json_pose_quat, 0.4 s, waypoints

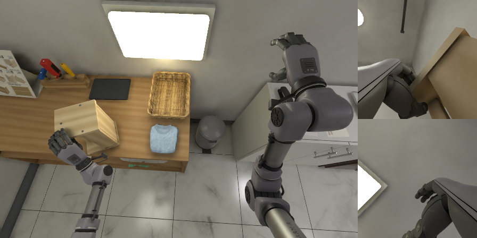R 581 -293 1322, 74 -4 -67, 67 9 73, 78, tips 15 1 125, 25 93 125, 5 94 125, -15 94 122, -38 93 108. L 436 489 1043, 78 63 0, 0 0 -100, 35, tips 15 -22 125, 23 -72 125, 5 -72 126, -13 -72 122, -34 -73 109. Base. Head 0 66. Camera 220 0 1682, 41 0 -91, 0 -100 0
{"right": {"position": [0.581, -0.293, 1.322], "rotation": [0.310, 0.623, 0.670, 0.260], "gripper": 0.078, "thumb": [0.015, 0.001, 0.125], "index": [0.025, 0.093, 0.125], "middle": [0.005, 0.094, 0.125], "ring": [-0.015, 0.094, 0.122], "little": [-0.038, 0.093, 0.108]}, "left": {"position": [0.436, 0.489, 1.043], "rotation": [0.639, -0.637, 0.306, -0.306], "gripper": 0.035, "thumb": [0.015, -0.022, 0.125], "index": [0.023, -0.072, 0.125], "middle": [0.005, -0.072, 0.126], "ring": [-0.013, -0.072, 0.122], "little": [-0.034, -0.073, 0.109]}, "base": [0.000, 0.000, 0.000], "head": [0.000, 1.150]}

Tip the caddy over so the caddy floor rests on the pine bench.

{"right": {"thumb": [0.014, 0.001, 0.125], "little": [-0.038, 0.093, 0.107]}, "left": {"gripper": 0.018, "thumb": [0.015, -0.031, 0.125], "index": [0.021, -0.062, 0.126], "middle": [0.005, -0.061, 0.126], "ring": [-0.013, -0.064, 0.122], "little": [-0.032, -0.065, 0.109]}}
